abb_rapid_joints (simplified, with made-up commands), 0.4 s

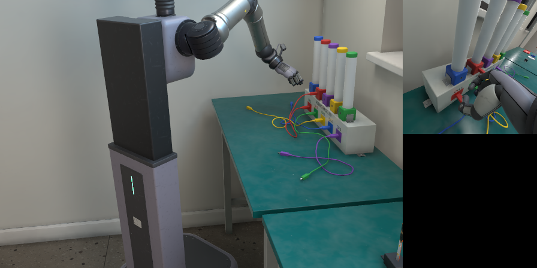R joints 115 -10 9 77 112 57 0, 597 -169 141, 51 -15 -85, -29 -96 -1, 7, tips 15 26 91, 15 54 92, 5 36 62, -8 34 56. Torso joints 817. Base. Camera -905 -1135 653, 64 67 -38, 71 -71 -5
MoveAbsJ [114.6,-9.7,9.3,76.5,112.5,57.4,-0.1], v10, fine, tool0;
g_MoveTo 6.9;
Set_thumb [14.8,25.6,90.6];
Set_index [14.8,53.7,91.8];
Set_middle [5.2,36.5,62.3];
Set_ring [-8.2,33.7,55.6];
Set_torso [817.2];
Set_base [0.0,0.0,0.0];

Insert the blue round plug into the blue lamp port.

MoveAbsJ [108.0,-11.4,6.5,74.0,89.3,38.0,-2.5], v200, fine, tool0;
g_MoveTo 7.3;
Set_thumb [14.9,25.4,90.9];
Set_index [14.7,53.3,91.7];
Set_middle [5.2,37.1,61.9];
Set_ring [-8.2,33.6,55.1];
Set_base [0.0,-0.1,0.0];
